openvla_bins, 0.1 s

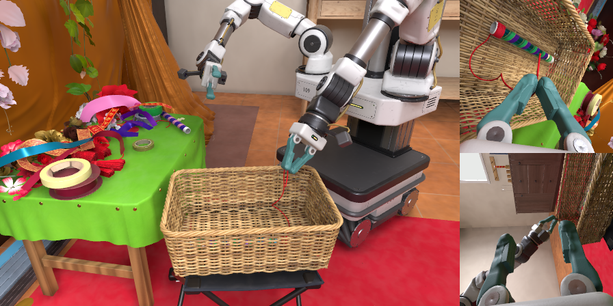R -46 -190 937, 13 54 -83, -27 83 49, 50. L 130 29 731, -52 85 -5, -76 -49 -43, 0. Camera 847, -1 -89 -46

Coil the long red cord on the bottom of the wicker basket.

128 128 128 128 128 128 176 124 130 132 148 99 131 0
